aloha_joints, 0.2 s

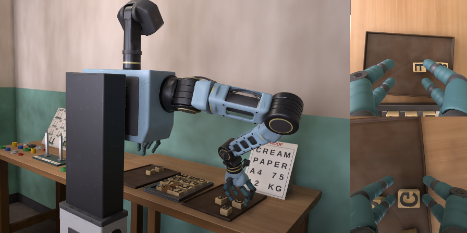R joints 73 79 -118 133 -154 56 -4, 366 -291 37, 41 -5 -91, -12 -99 0, 47, tips 19 -32 131, 19 31 131, -19 32 131, -19 -32 131. L joints 95 45 -113 120 -103 93 75, 387 224 137, 1 38 -93, 100 -1 0, 46, tips 19 31 131, 19 -31 131, -19 -32 131, -19 32 131. Torso joints 787. Base. Camera -718 -772 484, 79 60 -12, 60 -80 4
[1.656, 0.785, -1.972, 2.088, -1.796, 1.618, 1.317, 0.42, 0.019, 0.031, 0.131, 0.019, -0.031, 0.131, -0.019, -0.032, 0.131, -0.019, 0.032, 0.131, 1.277, 1.383, -2.067, 2.314, -2.694, 0.980, -0.077, 0.42, 0.019, -0.032, 0.131, 0.019, 0.031, 0.131, -0.019, 0.032, 0.131, -0.019, -0.032, 0.131, 0.787, 0.000, 0.000, 0.000]

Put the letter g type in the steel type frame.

[1.655, 0.785, -1.972, 2.088, -1.796, 1.619, 1.317, 0.42, 0.019, 0.032, 0.131, 0.019, -0.032, 0.131, -0.019, -0.032, 0.132, -0.019, 0.031, 0.131, 1.277, 1.383, -2.067, 2.312, -2.695, 0.978, -0.076, 0.37, 0.019, -0.028, 0.131, 0.019, 0.028, 0.131, -0.019, 0.027, 0.131, -0.019, -0.028, 0.131, 0.787, 0.000, 0.000, 0.000]
